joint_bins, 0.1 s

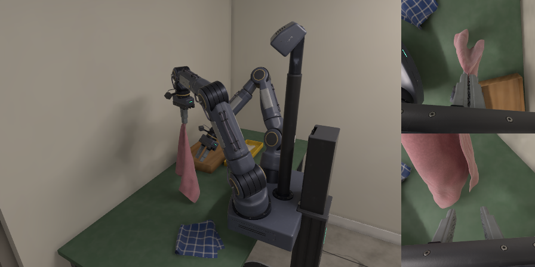R joints 20 29 27 122 0 13 -62, 446 -83 196, 31 53 -79, 87 -49 0, 38. L joints -38 33 -3 64 -15 95 105, 462 15 443, 0 0 -100, 94 -34 0, 1. Torso joints 584. Base. Camera -254 1048 922, 48 -78 -40, -86 -51 -4

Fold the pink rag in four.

116 131 120 124 127 126 134 81 127 128 127 128 128 128 133 0 128 128 128 128
